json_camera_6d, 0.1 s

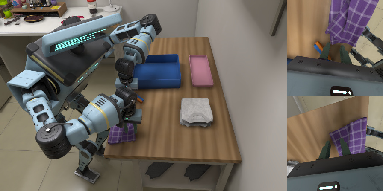R -58 161 1053, 6 75 66, -99 -1 11, 32. L -79 16 1218, 5 74 67, -100 2 5, 32. Base. Camera 874, -5 -74 -67
{"right": {"position": [-0.058, 0.161, 1.053], "rotation": [-0.091, 0.665, -0.741, -0.994, -0.014, 0.109], "gripper": 0.032}, "left": {"position": [-0.079, 0.016, 1.218], "rotation": [-0.024, 0.670, -0.742, -0.999, 0.019, 0.049], "gripper": 0.032}, "base": [0.000, 0.000, 0.000]}

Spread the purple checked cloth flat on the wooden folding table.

{"right": {"position": [-0.057, 0.164, 1.056], "rotation": [-0.074, 0.666, -0.743, -0.995, -0.003, 0.096], "gripper": 0.026}, "left": {"position": [-0.079, 0.019, 1.221], "rotation": [0.011, 0.669, -0.743, -0.999, 0.042, 0.023], "gripper": 0.026}, "base": [0.000, 0.000, 0.000]}
